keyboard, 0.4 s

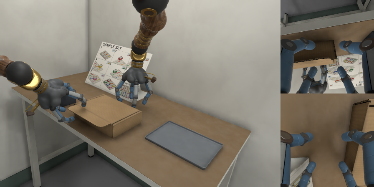R 2 463 1010, -4 100 -5, -99 -5 -11, 103, tips 0 -61 179, 62 0 179, 0 61 179, -62 0 179. L -265 448 859, 45 69 57, -89 42 20, 90, tips 0 55 179, 55 0 179, 0 -55 179, -55 0 179. Base. Camera 1319, 3 38 92, 100 -9 0

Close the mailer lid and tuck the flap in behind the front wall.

R> a6 s6 L> d1 r1 s31 k3 q2 j1
